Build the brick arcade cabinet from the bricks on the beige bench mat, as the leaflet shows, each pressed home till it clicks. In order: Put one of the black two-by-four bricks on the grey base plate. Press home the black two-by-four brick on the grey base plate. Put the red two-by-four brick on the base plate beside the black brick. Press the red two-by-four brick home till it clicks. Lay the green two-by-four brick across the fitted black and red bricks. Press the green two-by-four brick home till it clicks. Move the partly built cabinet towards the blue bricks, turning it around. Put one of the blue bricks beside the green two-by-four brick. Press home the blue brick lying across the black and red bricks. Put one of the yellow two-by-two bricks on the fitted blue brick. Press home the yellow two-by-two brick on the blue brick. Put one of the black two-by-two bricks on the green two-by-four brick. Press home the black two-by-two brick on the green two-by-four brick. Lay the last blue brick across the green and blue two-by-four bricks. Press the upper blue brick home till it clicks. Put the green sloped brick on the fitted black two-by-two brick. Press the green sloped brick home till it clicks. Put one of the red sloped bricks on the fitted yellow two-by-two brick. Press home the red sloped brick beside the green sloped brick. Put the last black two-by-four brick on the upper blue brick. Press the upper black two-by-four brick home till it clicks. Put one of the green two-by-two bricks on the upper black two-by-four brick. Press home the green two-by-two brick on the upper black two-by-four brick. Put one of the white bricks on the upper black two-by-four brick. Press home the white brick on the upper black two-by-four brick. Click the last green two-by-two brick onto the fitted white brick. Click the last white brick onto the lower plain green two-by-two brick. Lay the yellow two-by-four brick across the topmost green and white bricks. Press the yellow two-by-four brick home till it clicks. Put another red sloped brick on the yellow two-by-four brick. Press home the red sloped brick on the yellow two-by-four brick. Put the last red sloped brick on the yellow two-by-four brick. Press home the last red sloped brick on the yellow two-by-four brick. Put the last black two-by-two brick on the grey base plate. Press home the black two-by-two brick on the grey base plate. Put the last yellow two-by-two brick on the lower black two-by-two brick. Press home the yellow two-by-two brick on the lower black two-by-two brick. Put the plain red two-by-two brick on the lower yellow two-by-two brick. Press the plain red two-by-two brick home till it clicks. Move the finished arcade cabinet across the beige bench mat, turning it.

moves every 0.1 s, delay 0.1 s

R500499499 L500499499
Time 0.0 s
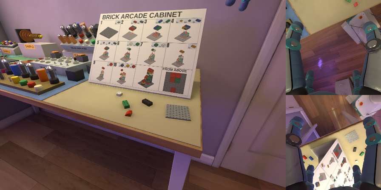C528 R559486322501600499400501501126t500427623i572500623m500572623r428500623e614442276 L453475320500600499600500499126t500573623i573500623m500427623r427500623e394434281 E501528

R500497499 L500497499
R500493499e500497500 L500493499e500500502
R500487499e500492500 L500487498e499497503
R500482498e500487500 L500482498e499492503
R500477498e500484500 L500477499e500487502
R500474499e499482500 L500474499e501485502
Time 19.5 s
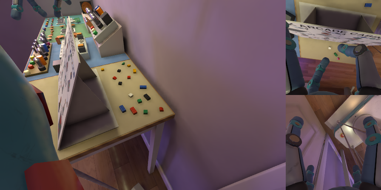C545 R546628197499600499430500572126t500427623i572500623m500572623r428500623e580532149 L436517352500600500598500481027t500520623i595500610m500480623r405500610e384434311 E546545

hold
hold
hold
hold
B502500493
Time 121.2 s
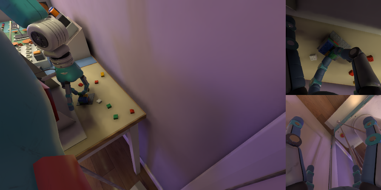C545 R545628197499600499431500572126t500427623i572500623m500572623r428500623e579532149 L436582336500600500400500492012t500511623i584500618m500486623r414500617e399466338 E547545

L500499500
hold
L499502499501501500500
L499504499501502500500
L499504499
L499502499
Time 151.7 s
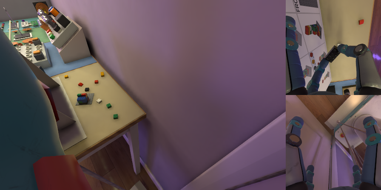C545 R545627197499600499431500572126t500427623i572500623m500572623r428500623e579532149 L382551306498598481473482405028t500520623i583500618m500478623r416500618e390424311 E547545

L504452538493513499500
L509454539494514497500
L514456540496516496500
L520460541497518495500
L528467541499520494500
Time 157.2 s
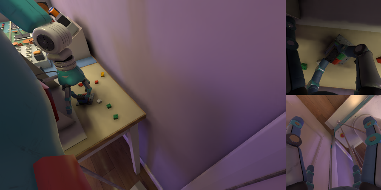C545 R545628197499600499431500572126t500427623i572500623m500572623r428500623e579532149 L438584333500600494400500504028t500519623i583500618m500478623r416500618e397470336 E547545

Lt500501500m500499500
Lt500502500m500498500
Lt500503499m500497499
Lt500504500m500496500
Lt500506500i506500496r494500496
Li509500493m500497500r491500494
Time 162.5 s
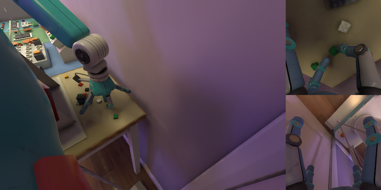C545 R545628197499600499431500572126t500427623i572500623m500572623r428500623e579532149 L465590328500600500443500582026t500520623i595500609m500480623r404500609e414487343 E547545

hold
hold
hold
Lt500492500i501500499m500508500
Lt500498500m500503499
Lt500496498i499500501m500507497r502500502
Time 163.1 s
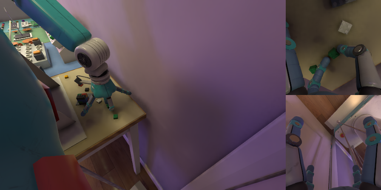C545 R545628197499600499431500572126t500427623i572500623m500572623r428500623e579532149 L465591329500600500444500583018t500515623i595500610m500484623r404500609e414488343 E547545

Lt500495500i501500499m500505500r500500499
Lt500496501m500503501
Lt500499501
Lt500500499i501500499m500503498r498500499
Lt500498497i499500501m500506496r501500500
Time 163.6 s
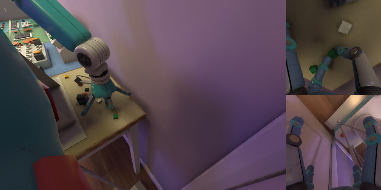C545 R545628197499600499431500572126t500427623i572500623m500572623r428500623e579532149 L465591329500600500443500583014t500514623i595500610m500487623r407500611e414488343 E547545

L497496500i497500503r502500502
L493489501500502500500t500494498i496500503m500506498r505500504
L485482502500507500500i496500503r505500504
L475478504500511500500i497500502
L466477505500515500500i496500503m500507497r503500502
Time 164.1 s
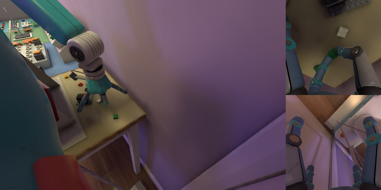C545 R545628197499600499431500572126t500427623i572500623m500572623r428500623e579532149 L458585329500600500451500587012t500513623i590500614m500487623r411500615e409480342 E547545

L460478506500518500500i496500503r503500502
L459482506499519500500
L462487505499518500500
L471494504500515500500r502500501
L481502503500512500500
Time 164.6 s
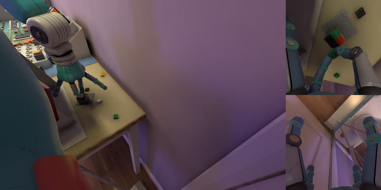C545 R545628197499600499431500572126t500427623i572500623m500572623r428500623e579532149 L439577332500600500482500598012t500513623i586500617m500487623r414500617e399464337 E547545

L489505502500508500500
L495503500500504500500r502500501
hold
hold
hold
L501502500
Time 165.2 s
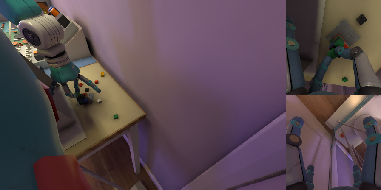C545 R545628197499600499431500572126t500427623i572500623m500572623r428500623e579532149 L436579333500600500490500599012t500513623i586500617m500487623r417500618e398464337 E547545

L502505500500499500500
L501505500
hold
L499500500
hold
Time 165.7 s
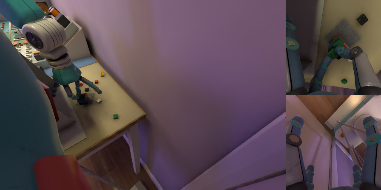C545 R545628197499600499431500572126t500427623i572500623m500572623r428500623e579532149 L436581333500600500489500599012t500513623i586500617m500488623r417500618e399465337 E547545

hold
L499499500
L499497500
hold
L499499501
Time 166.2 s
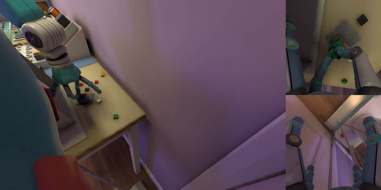C545 R545628197499600499431500572126t500427623i572500623m500572623r428500623e579532149 L436580333500600500489500599012t500513623i586500617m500488623r417500618e398465337 E547545

L499501501
L499502500
L500501499
hold
hold
L500498499
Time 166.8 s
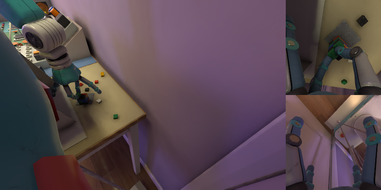C545 R545628197499600499431500572126t500427623i572500623m500572623r428500623e579532149 L436581333500600500489500599012t500513623i586500617m500488623r417500618e398465337 E547545

L500497499
hold
hold
L500500499
L500501499
L500501500
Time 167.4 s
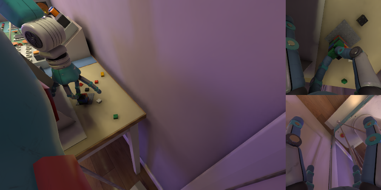C545 R545628197499600499431500572126t500427623i572500623m500572623r428500623e579532149 L436581333500600500489500599012t500513623i586500617m500488623r417500618e398465337 E547545

hold
hold
L500499500
L500497500
hold
hold
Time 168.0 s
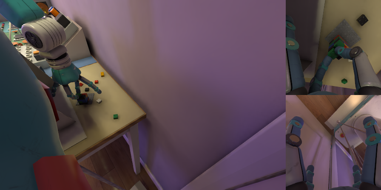C545 R545628197499600499431500572126t500427623i572500623m500572623r428500623e579532149 L436580333500600500489500599012t500513623i586500617m500488623r417500618e398465337 E547545

L500500500
L499502500
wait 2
L500499500
Lt500497499m500506497
L500498500t500499499m500502499
Lt500501500m500499500
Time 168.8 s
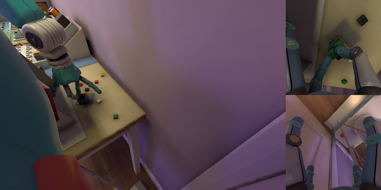C545 R545628197499600499431500572126t500427623i572500623m500572623r428500623e579532149 L436581333500600500489500599013t500514623i586500617m500487623r417500618e398465337 E547545

Lt500502500m500498500
Lt500503500m500497500
L500499500t500504500m500496500
Lt500504500i505500496m500495500r494500496
Lt500503500i508500494r491500494
Li508500494r490500493
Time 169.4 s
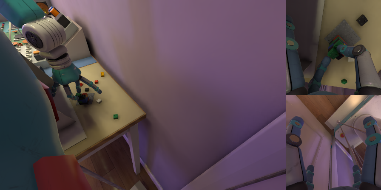C545 R545628197499600499431500572126t500427623i572500623m500572623r428500623e579532149 L436581333500600500489500599023t500519623i589500614m500482623r413500615e398465337 E547545

Li506500495r492500494
L500498500i504500497r495500496
L500493500499500500500
L500488501498500500500i503500497r498500498
L499490508497500500500i502500498
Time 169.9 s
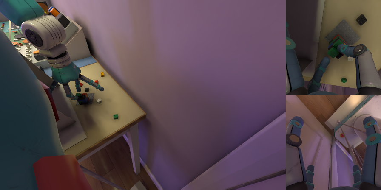C545 R545628197499600499431500572126t500427623i572500623m500572623r428500623e579532149 L436578333500600498489502599025t500519623i595500609m500481623r405500609e398463337 E547545

L498494514496500500500i501500499
L499499512496500500500
L500504506
L500507501499500499500
L499507499
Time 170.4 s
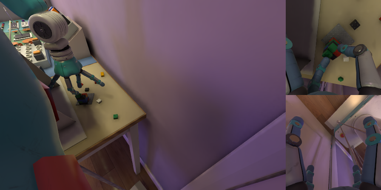C545 R545628197499600499431500572126t500427623i572500623m500572623r428500623e579532149 L436579338501600493489507599025t500519623i596500608m500481623r404500608e399463338 E547545

L498506499500500500500
L498507499
L498508499m500496502
L498508500m500495504
L498508501m500493505
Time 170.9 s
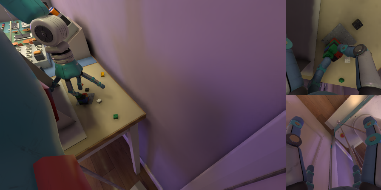C545 R545628197499600499431500572126t500427623i572500623m500572623r428500623e579532149 L436580337501600493489507599021t500519623i596500608m500485619r404500608e399464338 E547545

Lm500492506
Lm500490507
Lm500489507
L498506502m500488508
L498498506m500487508
L500489508m500486508
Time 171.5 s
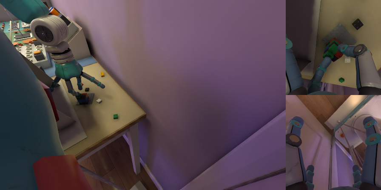C545 R545628197499600499431500572126t500427623i572500623m500572623r428500623e579532149 L436579338501600493489508599024t500519623i596500608m500482623r404500608e399463338 E547545

L506489504501502501500m500488505
L515492499501505500500m500499500
L522502495502515500500m500506497
L527510494503525500500m500508496
L527515494503530499500e521523512
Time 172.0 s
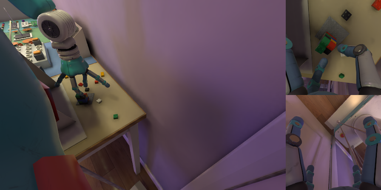C545 R545628197499600499431500572126t500427623i572500623m500572623r428500623e579532149 L445579337499600495511505599029t500519623i596500608m500477625r404500608e403466340 E547545

L523515494503531499500
L518514495503529499500
L512513497503523499500
L505507499502513499500
L501502499
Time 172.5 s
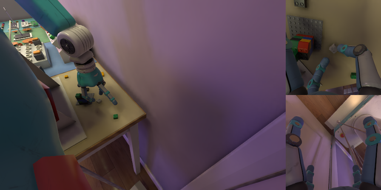C545 R545627197499600499431500572126t500427623i572500623m500572623r428500623e579532149 L453586335500600500553500585026t500519623i596500608m500480624r404500608e410475344 E547545

hold
L500499499500500500500
L500499500
L501504499
L501510498500501500500
L500511499
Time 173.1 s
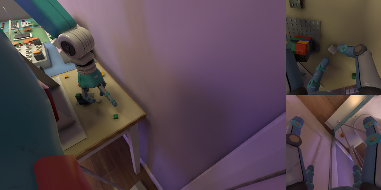C545 R545628197499600499431500572126t500427623i572500623m500572623r428500623e579532149 L453588335500600500554500584026t500519623i596500608m500480624r404500608e411477344 E547545

L500508500t500496500m500505500
L500504500t500495500m500506500
Lt500495500m500506500
Lt500495500m500506500
Lt500495500m500506500
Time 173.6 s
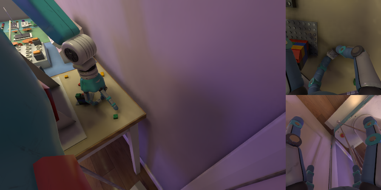C545 R545628197499600499431500572126t500427623i572500623m500572623r428500623e579532149 L454591335500600500555500584016t500515623i596500608m500485624r404500608e412479344 E547545

Lt500497499m500505498
L499498499500499500500t500496497i495500504m500508495r503500503
L497491499500496500500t500496497r504500504
L493482499500492500500t500493497i495500504m500509496r505500504
L487474499500483500500i495500504m500508497r505500504
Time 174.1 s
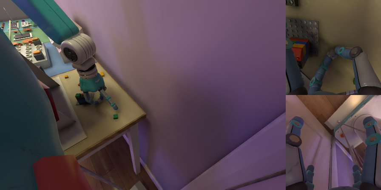C545 R545628197499600499431500572126t500427623i572500623m500572623r428500623e579532149 L453589335500600500551500586012t500513623i593500611m500488623r406500611e410476343 E547545

L482471498500474500500i495500504r505500504
L479474497500470500500i495500504r505500504
L480480497500470500500i495500504
L484492497500474500500r502500501
L489501499500479500500i499500501r499500500
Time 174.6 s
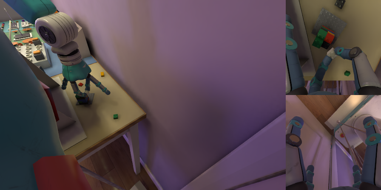C545 R545628197499600499431500572126t500427623i572500623m500572623r428500623e579532149 L443577334500600500505500600012t500512623i587500616m500487624r413500616e400465339 E547545

L495503500500488500500i502500498r499500499
L499501500500496500500r502500501
hold
hold
L499502500500500500500r503500502
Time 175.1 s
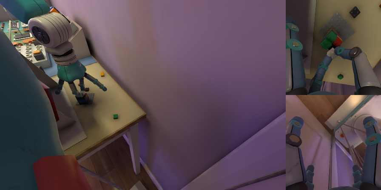C545 R545628197499600499431500572126t500427623i572500623m500572623r428500623e579532149 L441578333500600500489500599012t500512623i585500618m500487624r415500617e400465338 E547545

L499505499500499500500
L498505499
L498503500
L498503500
L499503499
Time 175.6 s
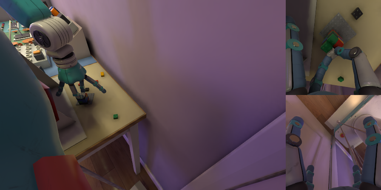C545 R545628197499600499431500572126t500427623i572500623m500572623r428500623e579532149 L440581333500600500488500599012t500512623i584500618m500487624r417500618e400467339 E547545

hold
hold
L500498500
L500497500
L499497500
L499498500
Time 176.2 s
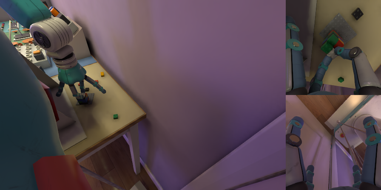C545 R545628197499600499431500572126t500427623i572500623m500572623r428500623e579532149 L440580333500600500488500599011t500512623i584500618m500487624r417500619e400467338 E547545

L500500500
L500502500
hold
hold
hold
L500498499t500496498i504500498m500507497
